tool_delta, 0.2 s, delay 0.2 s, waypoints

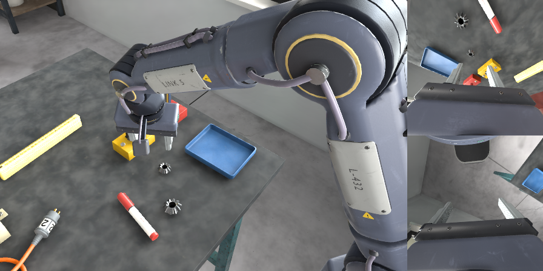R 501 285 500, 0 100 0, -100 0 8, 110. L -78 517 481, 1 96 26, -100 -1 6, 56. Camera 1506, 4 71 70, 100 -6 0

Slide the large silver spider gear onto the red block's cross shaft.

R500500500500500500500 L575456521501500501500
